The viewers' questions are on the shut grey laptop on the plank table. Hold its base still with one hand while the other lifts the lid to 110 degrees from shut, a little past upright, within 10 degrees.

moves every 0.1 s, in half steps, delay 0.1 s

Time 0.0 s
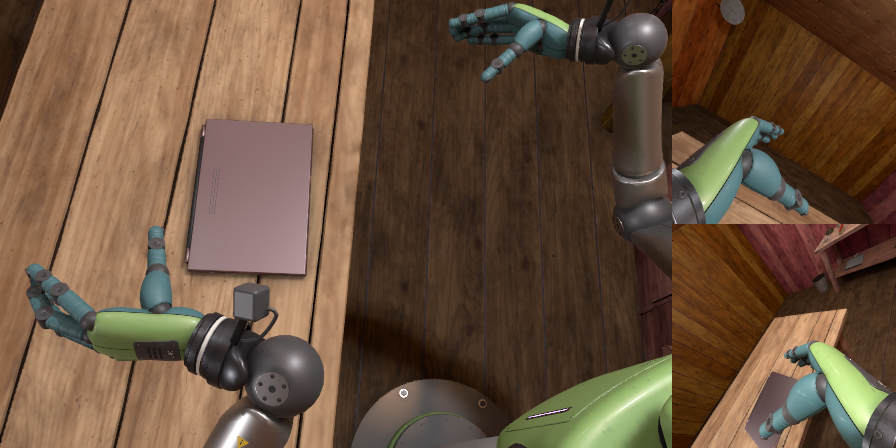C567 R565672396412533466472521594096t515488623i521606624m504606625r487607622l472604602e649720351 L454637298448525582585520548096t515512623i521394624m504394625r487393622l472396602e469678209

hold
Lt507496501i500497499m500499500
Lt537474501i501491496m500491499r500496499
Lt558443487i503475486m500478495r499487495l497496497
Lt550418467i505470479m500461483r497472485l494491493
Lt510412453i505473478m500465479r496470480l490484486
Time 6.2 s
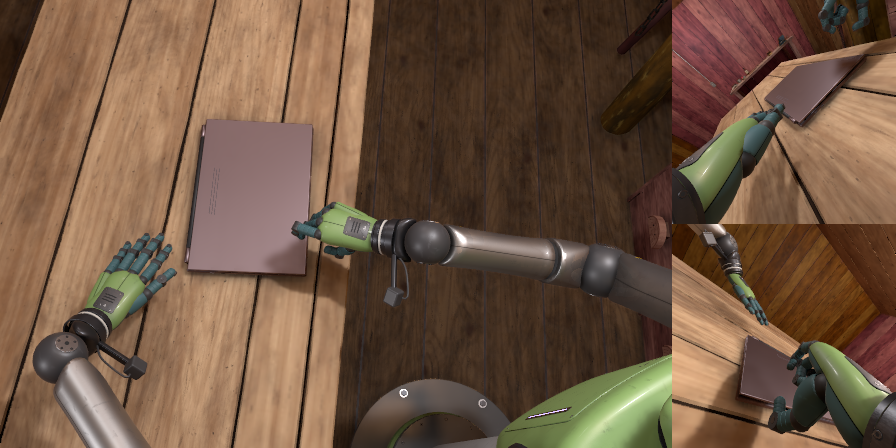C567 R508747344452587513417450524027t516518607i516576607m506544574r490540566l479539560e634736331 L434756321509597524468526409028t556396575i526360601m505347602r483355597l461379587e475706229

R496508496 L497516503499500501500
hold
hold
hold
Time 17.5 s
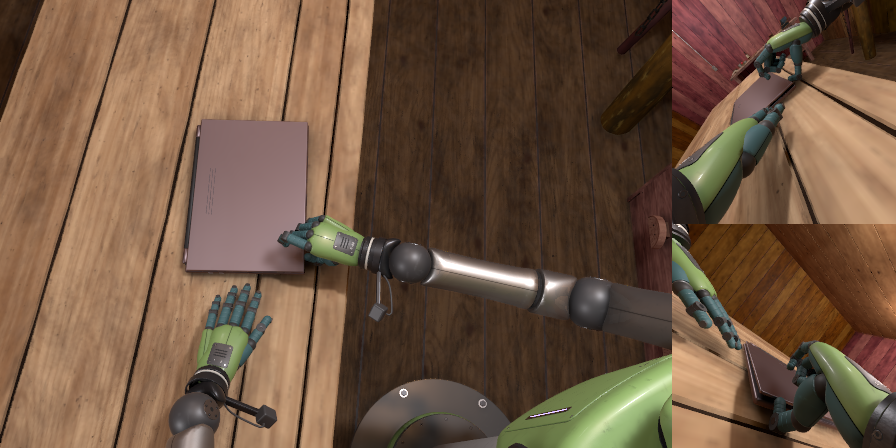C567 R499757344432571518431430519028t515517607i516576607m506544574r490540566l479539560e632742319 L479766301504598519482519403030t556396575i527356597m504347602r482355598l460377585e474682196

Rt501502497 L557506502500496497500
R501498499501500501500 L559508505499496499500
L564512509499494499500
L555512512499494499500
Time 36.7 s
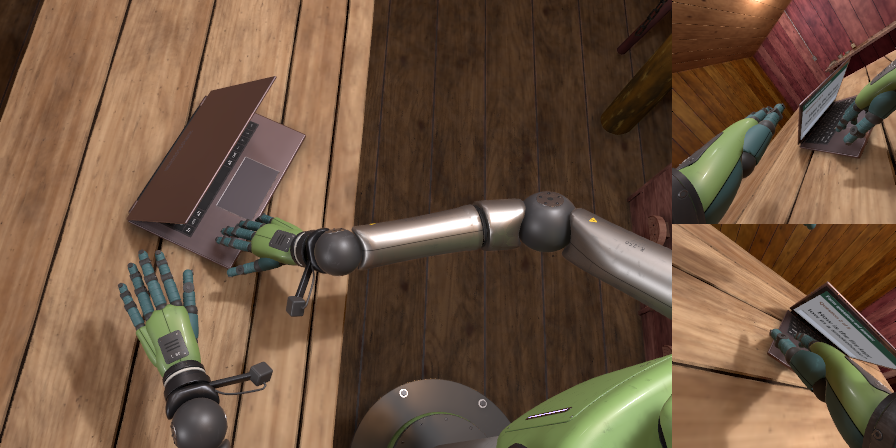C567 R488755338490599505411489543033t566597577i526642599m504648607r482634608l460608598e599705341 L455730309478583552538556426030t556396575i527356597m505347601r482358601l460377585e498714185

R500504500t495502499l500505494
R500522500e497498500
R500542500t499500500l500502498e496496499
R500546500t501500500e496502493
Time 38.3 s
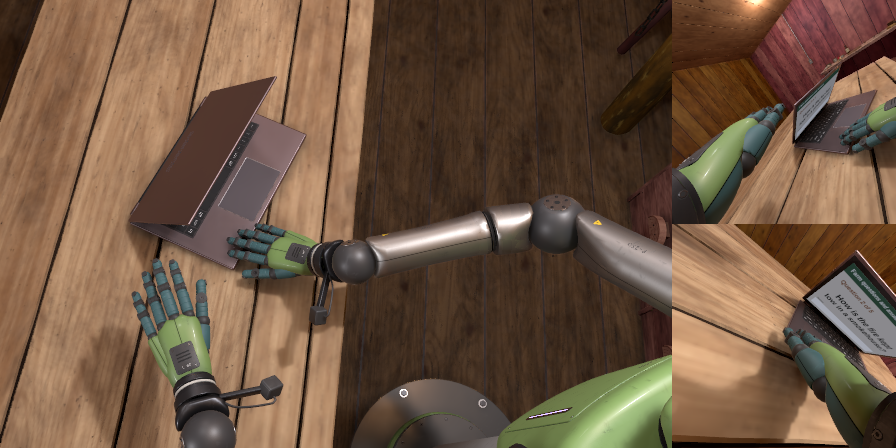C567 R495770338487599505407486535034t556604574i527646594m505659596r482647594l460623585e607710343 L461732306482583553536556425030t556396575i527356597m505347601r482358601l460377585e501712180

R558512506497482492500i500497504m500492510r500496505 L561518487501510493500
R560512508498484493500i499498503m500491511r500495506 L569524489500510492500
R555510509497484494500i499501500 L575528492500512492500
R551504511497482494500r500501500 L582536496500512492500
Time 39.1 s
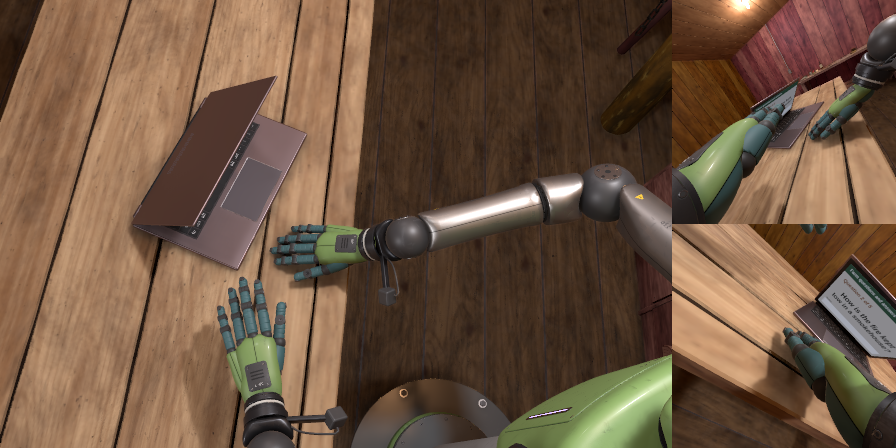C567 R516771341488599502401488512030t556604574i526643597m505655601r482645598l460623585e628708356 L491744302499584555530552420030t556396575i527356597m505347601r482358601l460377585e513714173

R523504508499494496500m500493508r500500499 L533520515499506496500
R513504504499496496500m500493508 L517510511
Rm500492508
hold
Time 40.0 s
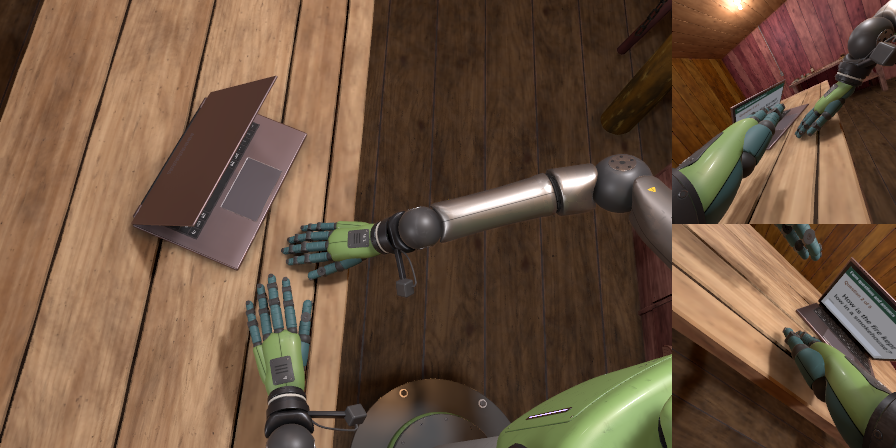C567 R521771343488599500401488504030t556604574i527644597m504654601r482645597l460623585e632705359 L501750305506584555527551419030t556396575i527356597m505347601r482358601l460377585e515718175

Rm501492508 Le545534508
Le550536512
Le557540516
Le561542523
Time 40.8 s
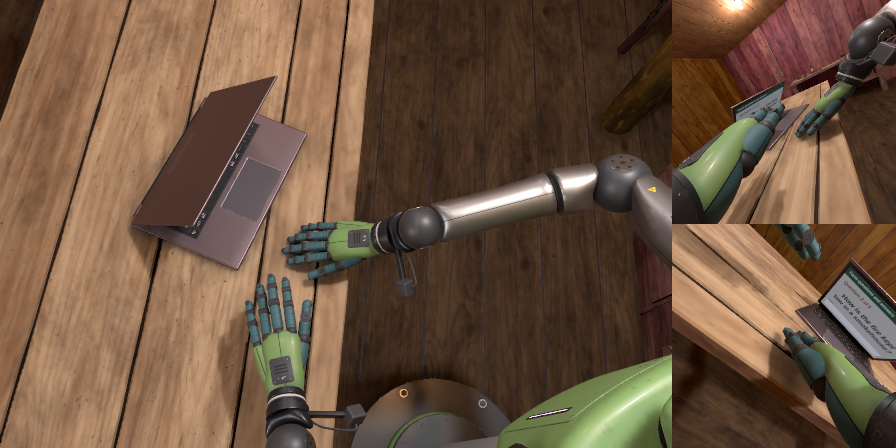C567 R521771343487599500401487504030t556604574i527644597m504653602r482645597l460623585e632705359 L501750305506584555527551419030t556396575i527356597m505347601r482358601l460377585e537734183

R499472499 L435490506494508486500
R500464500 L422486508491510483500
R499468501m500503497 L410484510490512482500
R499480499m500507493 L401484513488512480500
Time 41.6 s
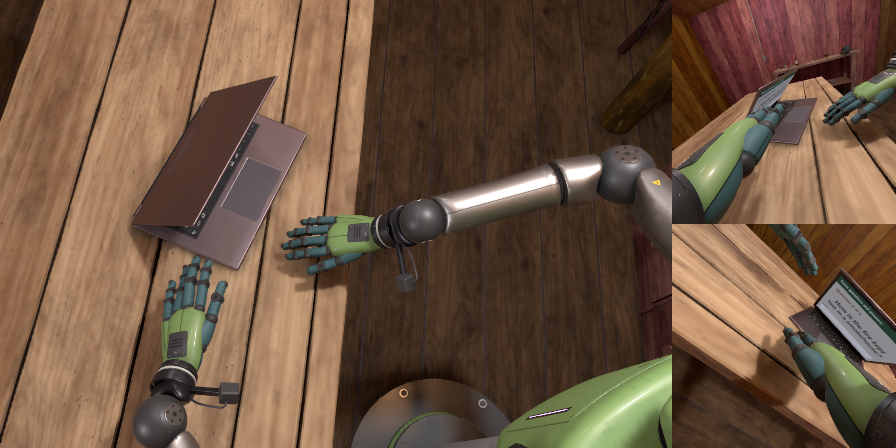C567 R521763343490599501401490505030t556604574i527644597m505653603r482645597l460623585e632701361 L467744310536585539523532408030t556396575i527356597m505347601r482358601l460377585e498724198

L414494542487514479500
L419494546487512479500
L434496550490508485500
L451500559494504492500
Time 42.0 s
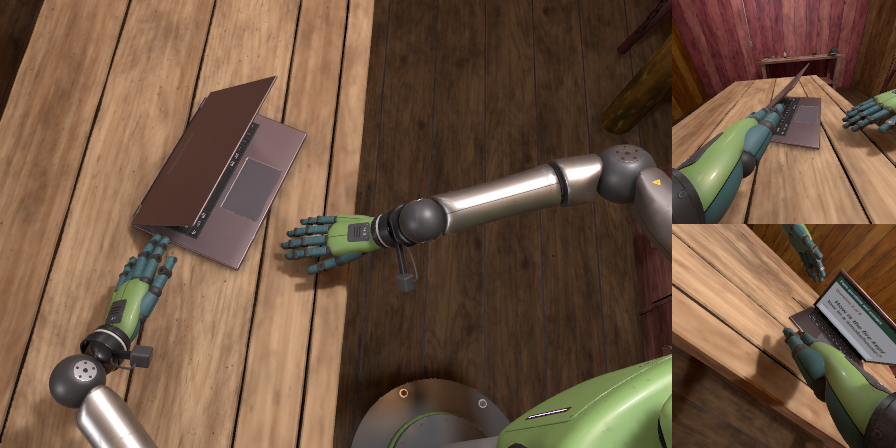C567 R521762343490599501401490505030t556604574i527644597m505653603r482645597l460623585e632701361 L449742318554580526518520404030t556396575i527356597m505347601r482358601l460377585e483717222

L478512563497502497500
L501524562
L508532552
L508530538
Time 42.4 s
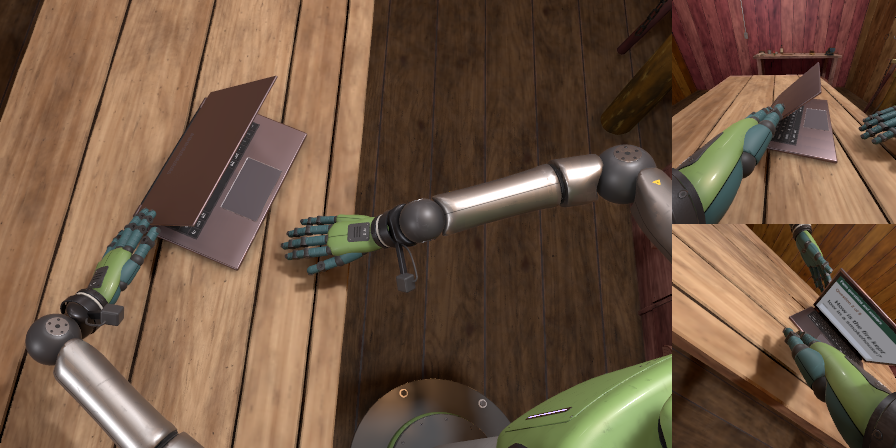C567 R521762343490599501401490505030t556604574i527644597m505653603r482645597l460623585e632701361 L443744331559578522516516403030t556396575i527356597m505347601r482358601l460377585e479713241

L507522521
L509514508
L513510496
L521506487501498501500
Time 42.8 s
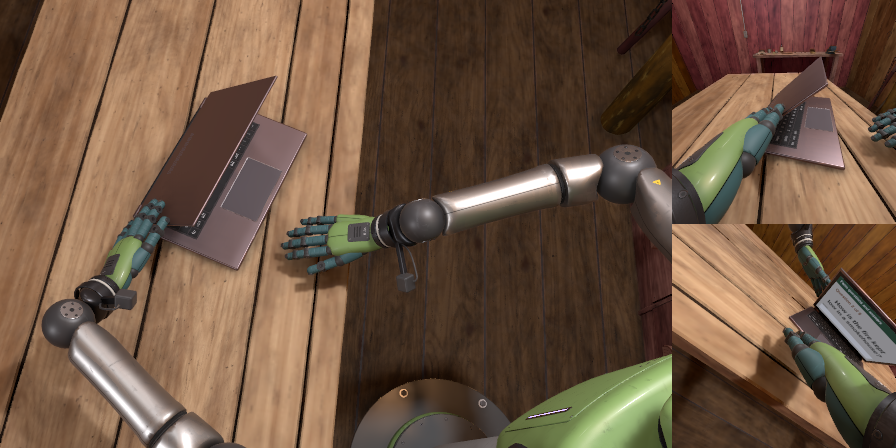C567 R521762343490599501401490505030t556604574i527644597m505653603r482645597l460623585e632701361 L445749336558578523516516403030t556396575i527356597m505347601r482358601l460377585e481714246

L532506478500496503500
L542506471499494501500
L549504467499494501500r500497496
L556502465499494501500i500499499r500497495
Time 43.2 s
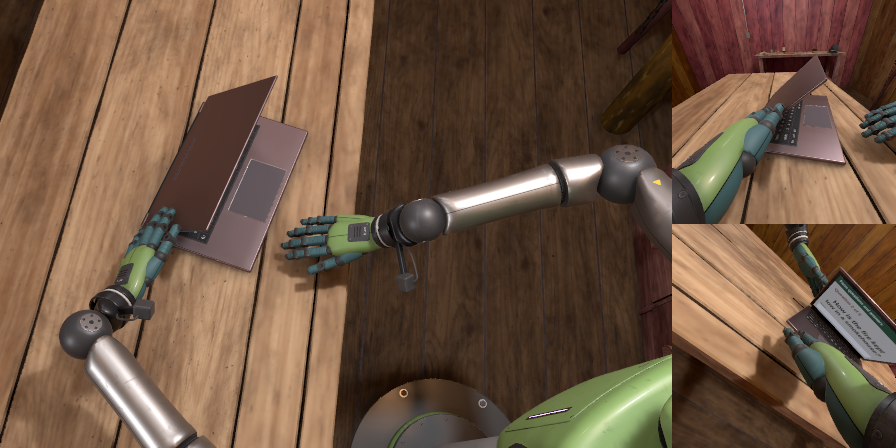C567 R521762343490599500401490505030t556604574i527644597m505653603r482645597l460623585e632701361 L451750332556579525519517403029t556396574i527356597m505347601r483357601l460377585e484719236

L559500468499494501500
L559500471500494503500i500499499r500497495
L559502474500494503500t499500501m500500501
L556502477499494501500r500498497
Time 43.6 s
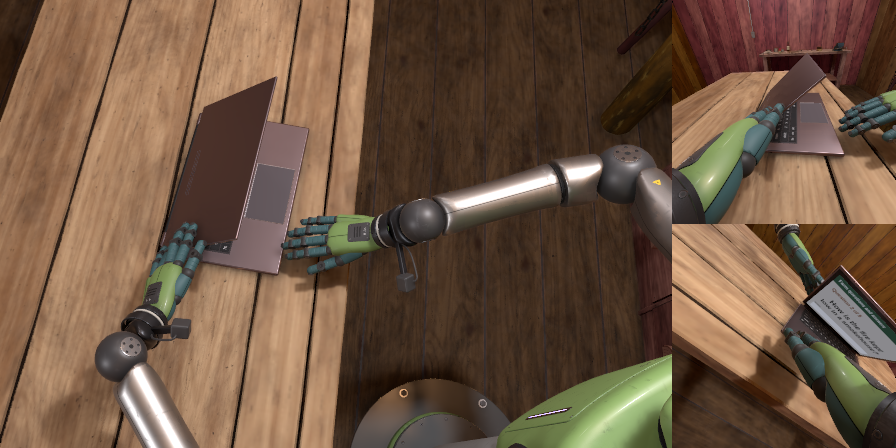C567 R521762343490599500401490505030t556604574i527644597m505653603r482645597l460623585e632701361 L463751326553580527523517404030t556396574i527355595m504347601r483357600l460377585e488723219

L545500482i500501502
L532500490500498500500t501501501
L517500494t501501500m500501500
Li500501500
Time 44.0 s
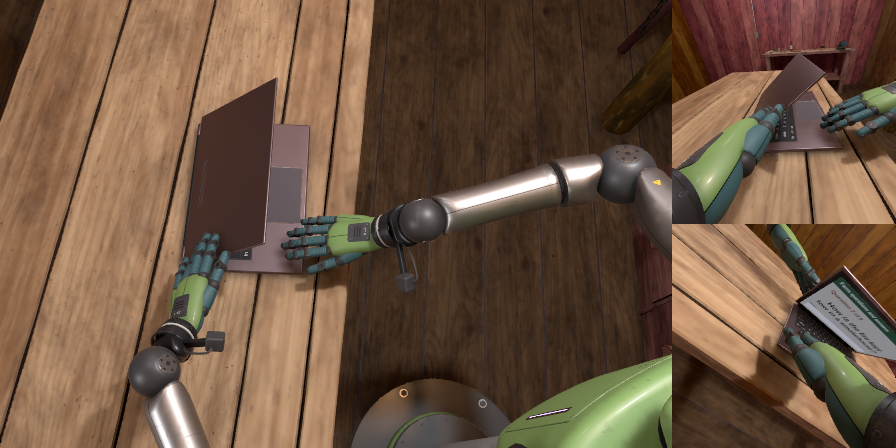C567 R521762343490599500401490505030t556604574i527644597m505653603r482645597l460623585e632701361 L473751322551581529527517405031t555396575i527355595m504346602r483357601l460377585e492724210

Lt500500499m500501501
Li500502501m500501502
Li500502502
R499508501 L496496493i500502502m500501501
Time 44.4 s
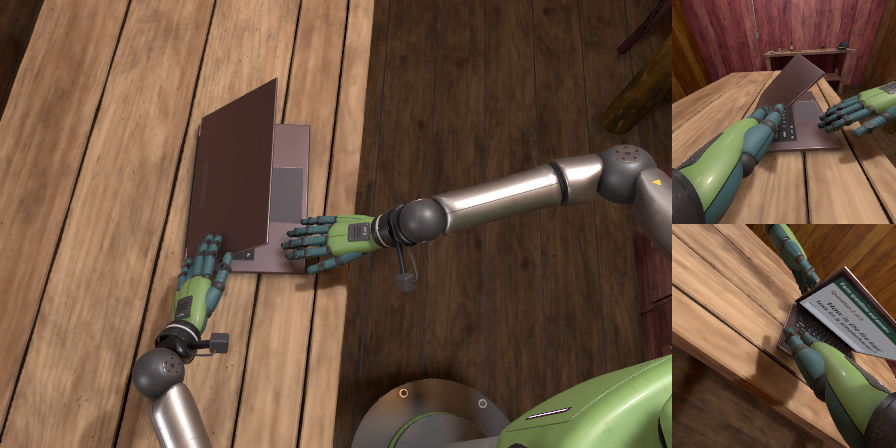C567 R521762343490599500401490505030t556604574i527644597m505653603r482645597l460623585e632701361 L474751321551581529527517405030t556397574i527356595m504346601r483357601l460377585e492724209

R499518504500496500500 L487488482i500502502
R499522501 L494484466501498504500
R499520496e497504497 L511486452506496511500i500500501m500499499
R500520494 L525490443509492517500
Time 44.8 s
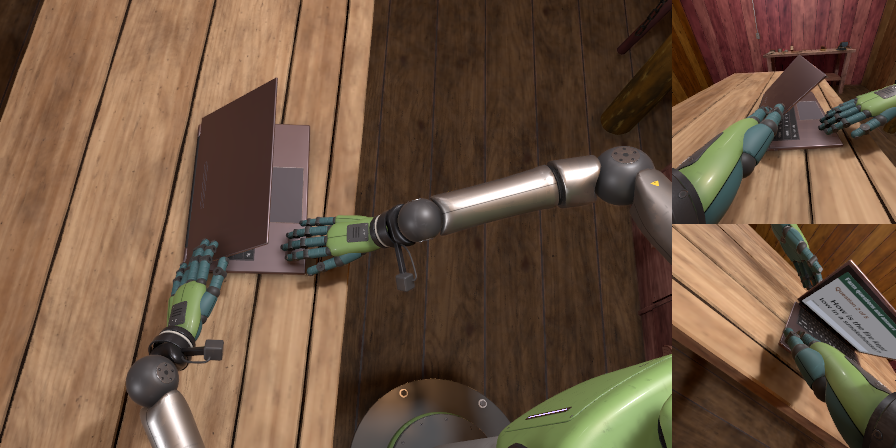C567 R521765343490599500401490503030t556604574i527644597m505653603r482645597l460623585e631702360 L472749318550581530527518406029t556396574i527358597m504347603r483357601l460377585e493722206

R499518499 L532494442510490521500i500499500
R501518499 L550500457512490522500
R503520500m499498502 L572504478513490524500
R503524500m500497504r500499502 L585504499514490525500
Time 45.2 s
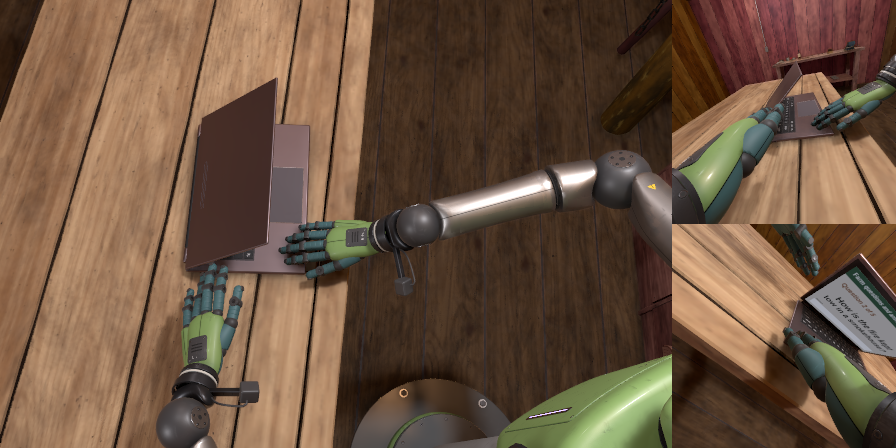C567 R521769342488599500401488503031t556604574i527644596m505656599r482645597l460623585e631704360 L480747306535585539530530409030t556396574i527357597m504346602r483357601l460377585e504722189

R503524500r500499502 L591504510515488528500
R506526500i500498503m500495506 L584502517513490524500e602550499
R507526501m500493508 L574500525512492520500
R507526501i501497504m500492509 L556498537507494515500
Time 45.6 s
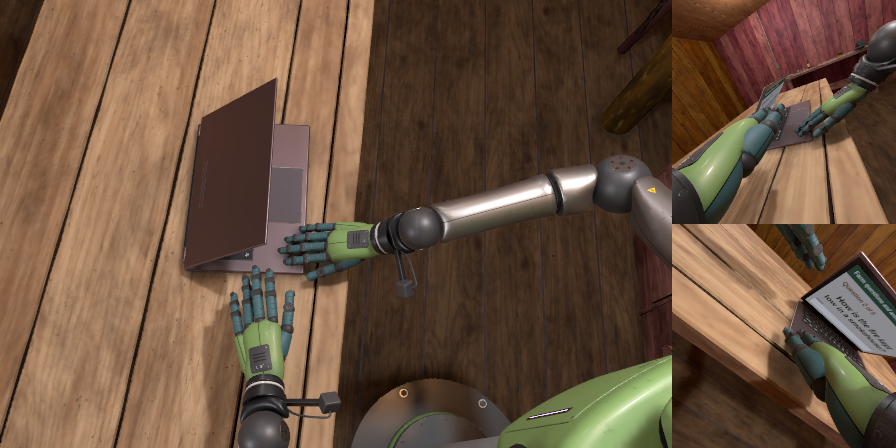C567 R520770342486599501401486503034t556604574i527646593m504658596r482648594l460623585e632706359 L496748308516585550530544415030t556396574i527357597m504346602r483357601l460377585e524731184

R508526500m500490512r501496505 L537498553506496511500
Ri501496505m500489513r501495506 L514498566
Ri501495505m500488514r501494507 L498498574
Ri501495506m500488514r500494508 L491494567
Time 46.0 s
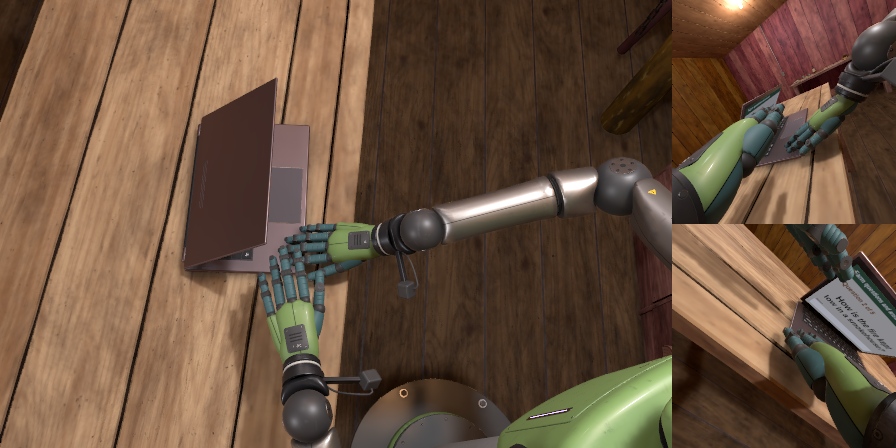C567 R521771342484599501401484503034t556604574i527647593m504659595r482648593l460623585e633707358 L506747319505583555529552419030t556396574i527357597m504346602r483357601l460377585e536741195

Ri501494506m500487515r500493508 L489490557
Ri501494506 L486486543500498500500
Ri501495504r500494506 L483484526500496503500
Ri500494505m499487514r501494507 L479478513501494504500
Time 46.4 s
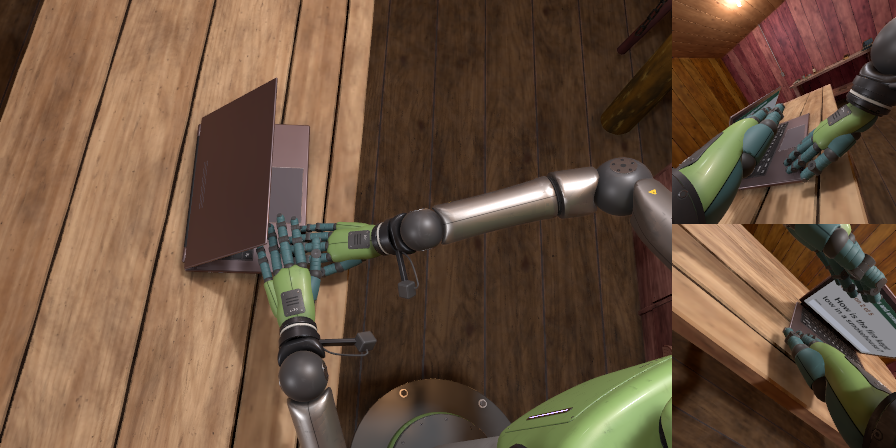C567 R520771342483599501402483503032t556604574i527645596m504657598r482646596l460623585e633707358 L504745332505583555529551419030t556396574i527357597m504346602r483357601l460377585e532746210

R511528500i501496502m499486515r501493507 L476472507500492506500
Ri501496503m500485515r501493508 L469466506500488508500l498499498
R514528500i501498501m500485516 L461458509502486510500l497495494
Ri501497501r501492509 L458456509502486510500l496493492
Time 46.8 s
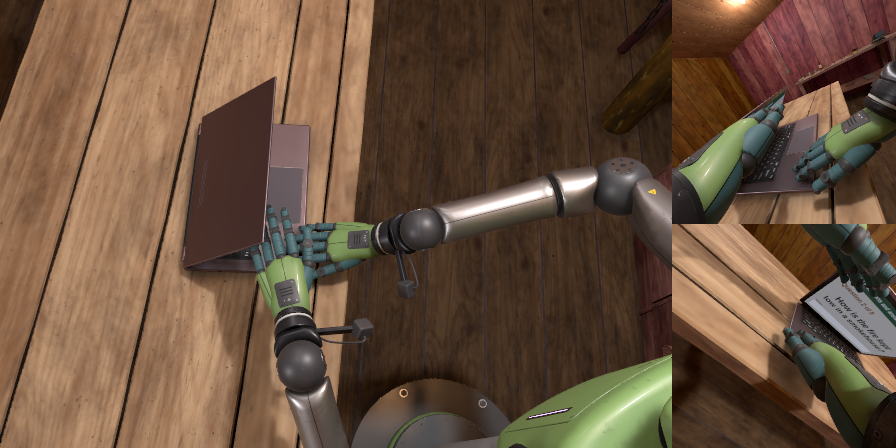C567 R520771342483599501401483503032t556604574i527645594m504657597r482646596l460623585e633707358 L499741334499584554532552421030t556396574i527357597m504346602r483357601l463383591e533747215

Ri500494505m500483517r501492508 L456460508502486513500
Ri500493506m500483518r501490510 L458464506502488513500r499498497l495491489
Ri500497505m500482518r501491509 L462468505502488510500r498497496l494489487
R514528500i500497505m500481519r501490510 L468472505502490510500r498496495
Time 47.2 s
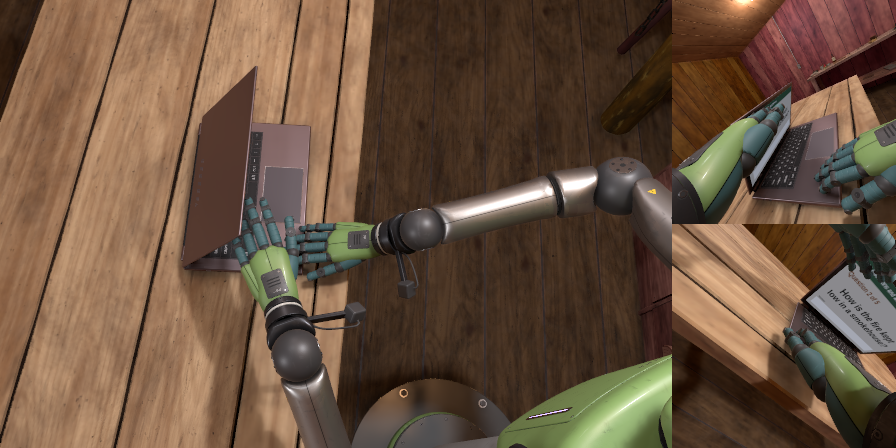C567 R520771342483599501401483502032t556604574i527643594m504657597r482646596l460623585e633707358 L491735335490584553537553424030t556396574i527357597m504346602r484359602l464386594e532748222

L473478502503492508500r498496494l493487484
Ri499496505m500480519 L480484500r498495493l492487484
Rm500479520 Lr498496493
Ri499496505r501490510 Lr500497496l491488484
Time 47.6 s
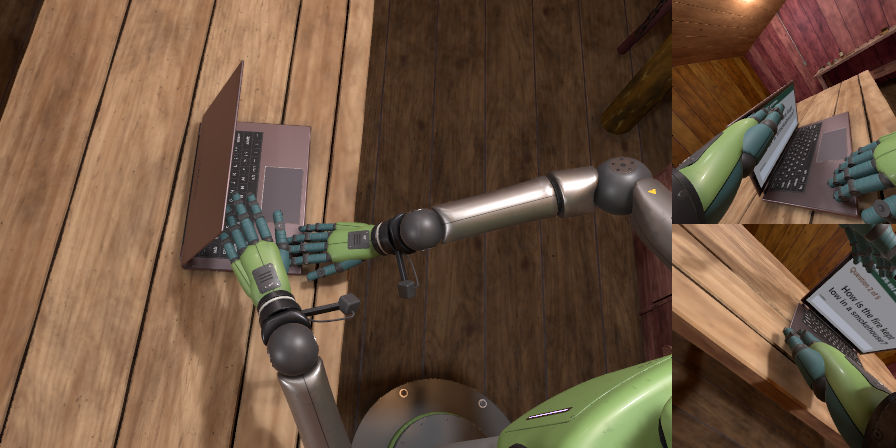C567 R520770342483599501401483502032t556604574i528644595m504657598r483646596l460623585e633707358 L488733336485584552539554425030t556396574i527357597m504346602r483358601l464383591e531749225

Ri499497504m501478520 Lr500499499l491489484
Rm501477520r501490510 Ll491489484
Ri499495505m501477521 L477482497502498507500r500499499l491489483
Ri499495505m501476521r500490510 L460476498500500508500r500499498l491489483e470492505
Ri499495505m501476521 L442472496500504508500
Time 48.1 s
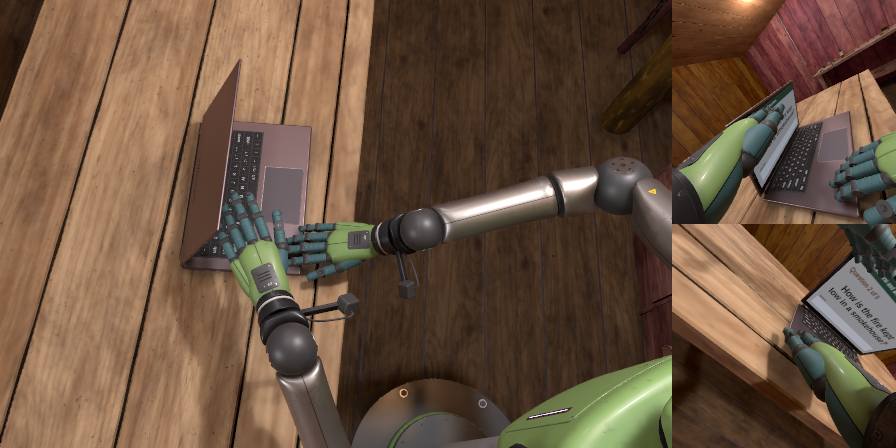C567 R520770342483598501402483502031t556604574i527644596m504655600r483644598l460623585e633707358 L486733336484584552538554425030t556396574i527357597m504346602r482356599l462379587e530748225

Ri499496505m501476521 L426470495499506510500l490491484
Rm501475521r500491509 L414470494497506509500r500500499
L411472494497504506500l490493486
Rr500492508 L408478494497500503500r500499499l491496491
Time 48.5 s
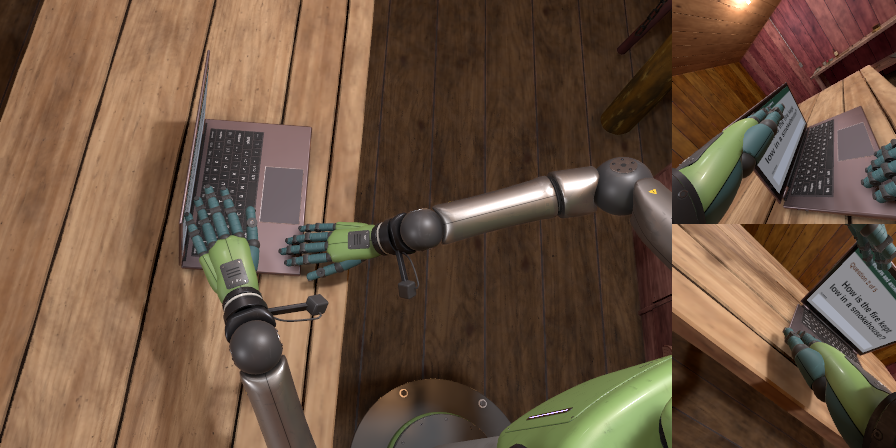C567 R520770342482598501402482502030t556604574i527643597m504655600r483644598l460623585e633707358 L473728336482585550531553421030t556396574i527357597m504346602r482359602l461374581e516743224

Rm500475521 L409488496500498500500r500496495l491497494
Rm500474521 L412498495l490499496
Rr500493508 L417504497r500496495e468480507
L429506498l490501498
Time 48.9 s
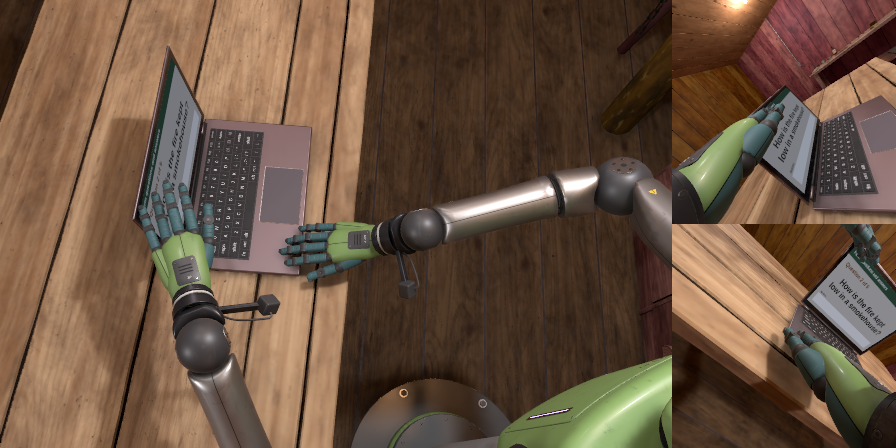C567 R520770342482598501402482502030t556604574i527643597m504654601r483644599l460623585e633707358 L458726335481585549528553420030t556396574i527357597m504346602r483359602l461371576e504737223

Rr500493507 L449506498l490502500
Rr500491509 L467506496l489503502
Ri500497503m501474521 L480504497l489503503
Rr499492507 Ll489504504
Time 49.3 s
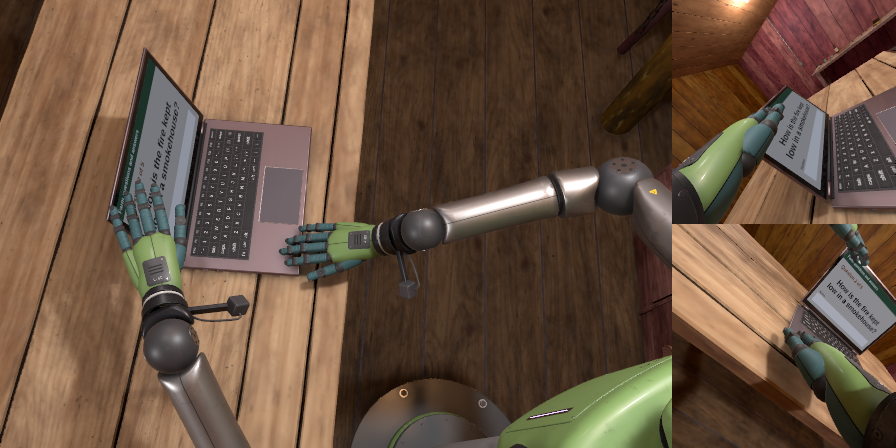C567 R520770342482598501402482502030t556604574i526643598m504654601r483644599l460623585e633707358 L447727335480585550527553420030t556396574i527357597m504346602r483358601l460371576e500734224

Rr499492508 Ll490504504
Ri500498503r499493507 Ll490504504
R516530501m500473521r499494505 L506500497l491505504
R513526501m500473522 L524496498l491505504
